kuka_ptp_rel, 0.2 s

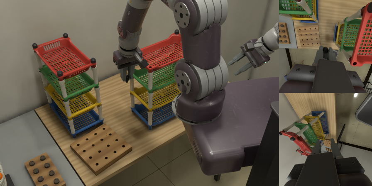R joints 2 -6 74 94 96 31 -33, 391 -88 345, 32 50 -81, -78 -34 -52, 35. L joints 21 11 58 81 1 20 -4, 434 329 335, 17 6 -98, 30 -95 -1, 19. Torso joints 948. Base. Camera -505 431 1037, 76 -12 -64, -17 -98 -2

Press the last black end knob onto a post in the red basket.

L: PTP_REL {A1 -5.27, A2 -4.94, A3 -1.89, A4 3.23, A5 -2.45, A6 3.59, A7 7.45}
L: GRIP(0.1)
